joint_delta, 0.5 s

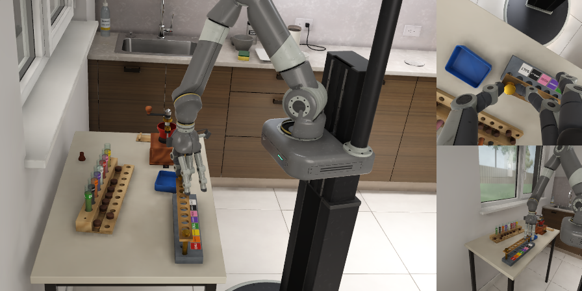R joints 45 31 22 134 -40 23 -101, 400 -153 115, 0 0 -100, -20 98 0, 19, tips 0 -21 175, 30 99 175, 0 21 178, -30 96 175. Torso joints 872. Base. Camera 887 1380 1059, -33 -83 -45, -94 33 9

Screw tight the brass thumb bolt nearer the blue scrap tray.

R384481374503695464929485t500511496i500498501m500482494r500499501 B500500500
